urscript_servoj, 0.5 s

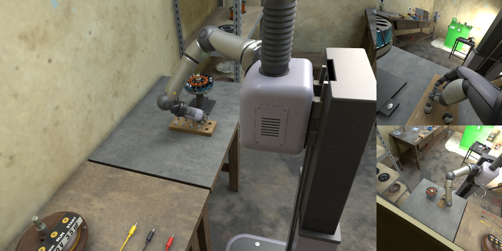R joints 98 42 35 89 108 89 54, 350 -327 840, -7 -54 -84, -99 13 0, 8, tips 13 25 104, 13 54 105, 5 37 63, -9 34 56. Torso joints 816. Base. Camera 27 625 1586, 30 -73 -61, -95 -30 -11
servoj([1.7188, 0.7370, 0.6081, 1.5571, 1.8917, 1.5476, 0.9449])
rq_move(230)
set_thumb([0.013, 0.025, 0.104])
set_index([0.013, 0.054, 0.105])
set_middle([0.005, 0.037, 0.063])
set_ring([-0.009, 0.034, 0.056])
set_torso([0.816])
set_base([0.000, 0.000, 0.0000])

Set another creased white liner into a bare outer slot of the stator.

servoj([1.7170, 0.7364, 0.6081, 1.5554, 1.8910, 1.5451, 0.9442])
rq_move(251)
set_thumb([0.013, 0.029, 0.104])
set_index([0.013, 0.050, 0.105])
set_ring([-0.009, 0.034, 0.055])
